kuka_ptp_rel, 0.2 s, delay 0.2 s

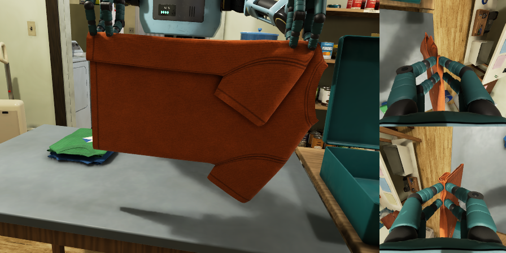R joints 99 14 -96 65 83 -76 -128, 644 -61 415, 37 0 -93, -93 0 -37, 1, tips 18 -5 131, 19 12 131, -19 9 131, -19 -8 132. L joints 64 37 -32 71 -132 97 11, 647 347 417, 38 -1 -93, 93 -1 38, 0, tips 18 -1 130, 19 -18 130, -19 -10 132, -19 6 132. Torso joints 882. Base. Camera 1241 210 413, -95 -12 -30, -14 99 6

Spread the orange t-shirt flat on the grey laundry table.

R: PTP_REL {A1 0.05, A2 -0.03, A3 0.02, A4 -0.01, A5 0.02, A6 -0.05, A7 0.01}
R: GRIP(0.0)
L: PTP_REL {A1 -1.36, A2 -3.89, A3 6.03, A4 0.02, A5 -6.26, A6 2.11, A7 -3.19}
L: GRIP(0.0)
